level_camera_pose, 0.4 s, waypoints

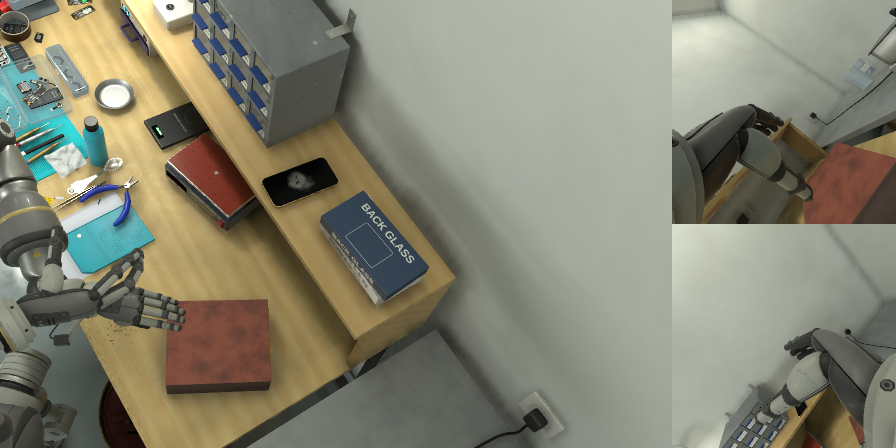R -161 831 411, 24 0 97, 97 3 -24, 81, tips 13 -10 103, 18 89 104, 3 90 105, -11 90 102, -24 88 86. L -114 1294 489, 77 64 0, -63 74 24, 81, tips 13 10 103, 18 -89 104, 3 -90 105, -11 -90 102, -24 -88 86. Camera 1466, 14 86 48, 99 -16 0
R460708353524500597597503476081t500500500i500500500m500500500r500500500l500500500 L471824372577564500437574524081t500500500i500500500m500500500r500500500l500500500

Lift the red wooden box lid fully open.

L466832372567574499426567501081
